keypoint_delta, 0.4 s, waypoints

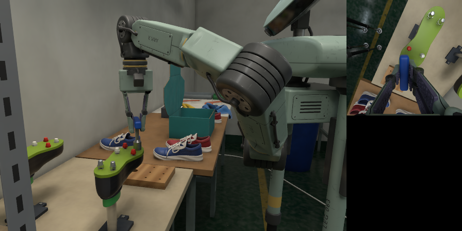R -99 174 707, 0 100 0, -97 0 -23, 16. Camera 420, 0 21 98, 100 0 0

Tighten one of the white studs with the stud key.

R500500500480499482517499521
